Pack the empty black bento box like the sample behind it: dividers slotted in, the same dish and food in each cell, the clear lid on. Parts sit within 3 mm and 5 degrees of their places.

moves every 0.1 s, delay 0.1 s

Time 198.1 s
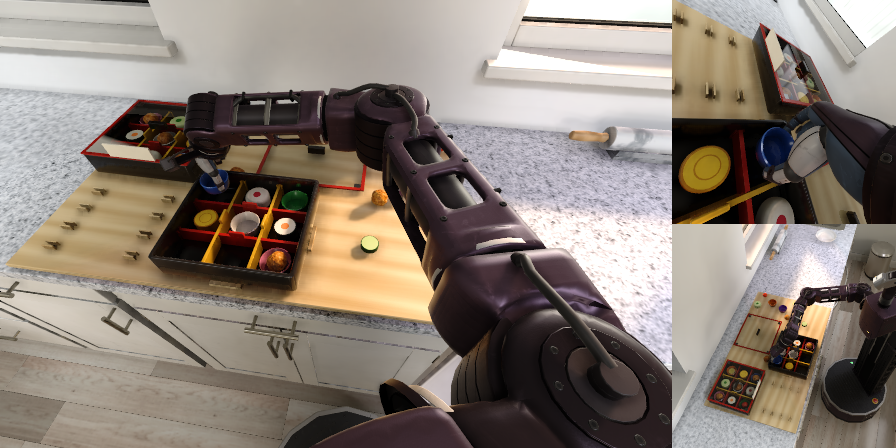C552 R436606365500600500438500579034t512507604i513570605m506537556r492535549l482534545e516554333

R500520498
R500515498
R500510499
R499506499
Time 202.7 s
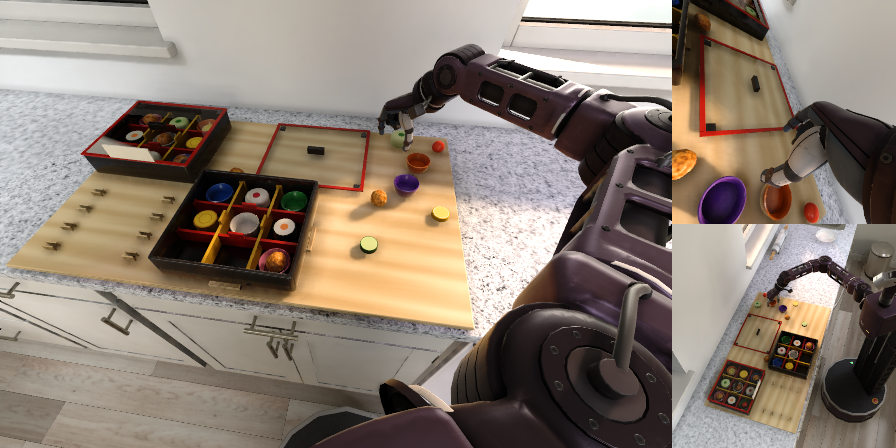C552 R533597389499600500439500579041t513503604i513575606m506537562r492534555l482533550e582551314

R537511508500501499500
R520516504
R508515501
R501511500
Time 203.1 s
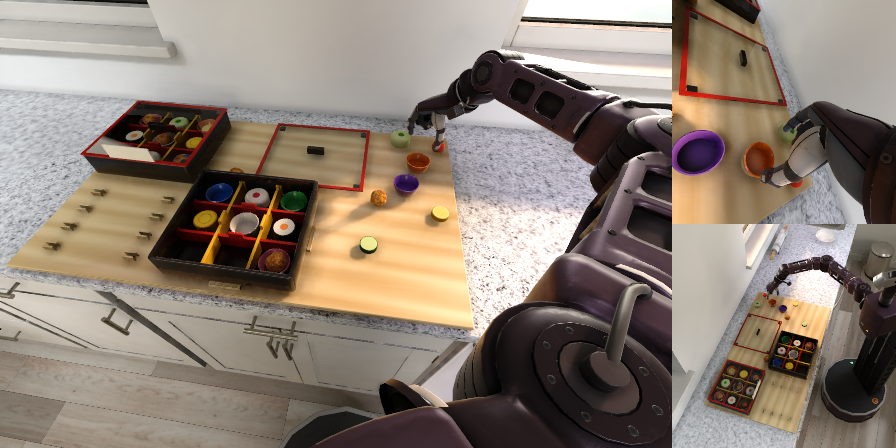C552 R549601393500600500440500580041t513503604i513575606m506537562r492534555l482533550e584552312

R499505499
hold
R499500499
hold
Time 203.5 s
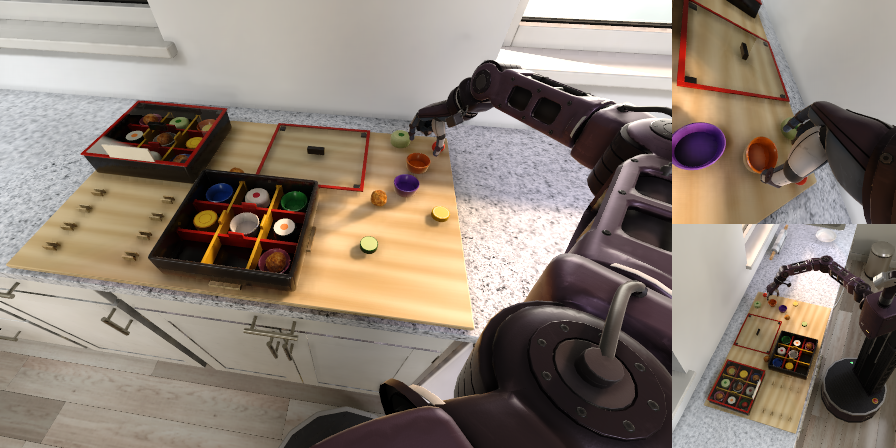C552 R549604393500600500440500580041t513503604i513575606m506537562r492534555l482533550e584553312

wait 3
R499506500t500497500i500503500
R498513501500500501500
R498521501t500498500
R499523500
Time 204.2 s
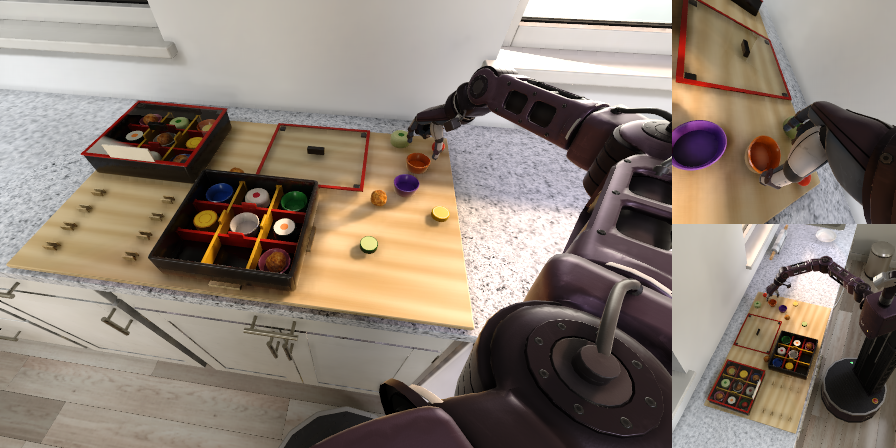C552 R549608393500600500440500580045t513500604i513578606m506537562r492534555l482533550e584553313

R499521499
R499516499
R499511499
R499506499
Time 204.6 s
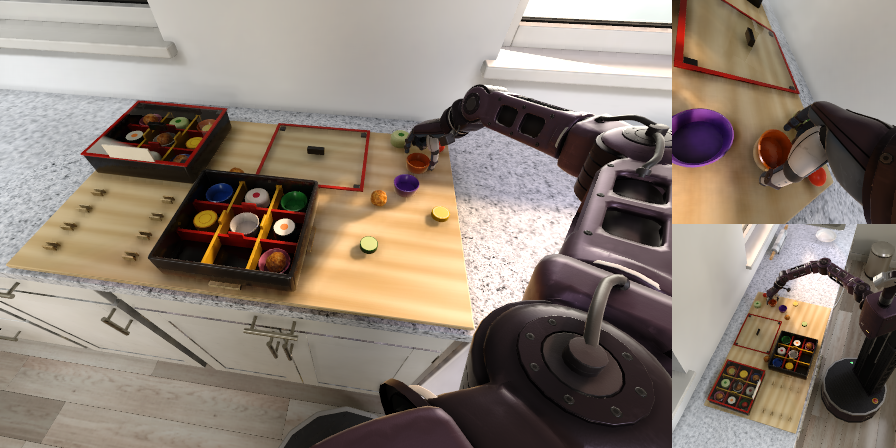C552 R549615394499600500440500580045t513500604i513578606m506537562r492534555l482533550e582556314

R499503499
hold
hold
R500499499
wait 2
Rt500505500i500496500
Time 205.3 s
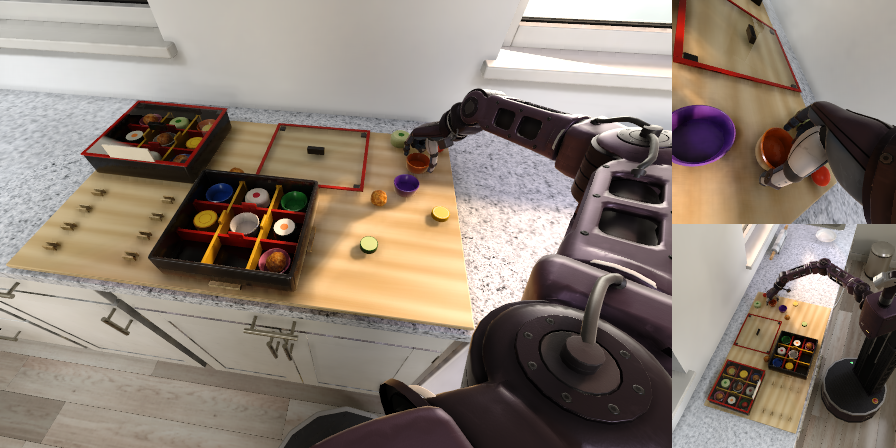C552 R549617394499600500440500580045t513500604i513578606m506537562r492534555l482533550e582556314

hold
Rt500505500i500496500
Rt500504500i500496500
Rt500504500i500496500
Rt500504500i500496500
Rt500502500i500497500
